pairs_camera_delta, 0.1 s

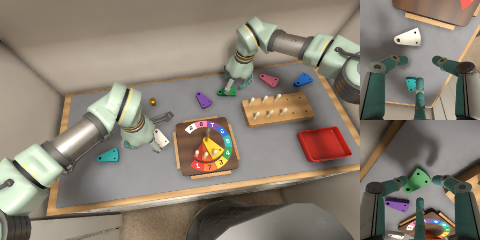R 209 -139 745, 2 44 90, 43 81 -40, 55, tips 0 -35 147, 31 18 147, -31 18 146. L -108 71 600, 5 43 90, 77 55 -31, 55, tips 0 36 146, 31 -18 146, -31 -18 146. Base. Camera 683, -5 -43 -90

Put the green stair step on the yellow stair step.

R: position x=-1 y=+4 z=+7 grip=-1 index index_x=+0 index_y=+0 index_z=+0 middle middle_x=+0 middle_y=+0 middle_z=+0 | L: position x=+0 y=+0 z=+0 grip=+1 thumb thumb_x=+0 thumb_y=-1 thumb_z=+0 index index_x=+0 index_y=+0 index_z=+0 middle middle_x=+1 middle_y=+0 middle_z=+0 | base forward=+0 left=+0 turn_left=+0.0
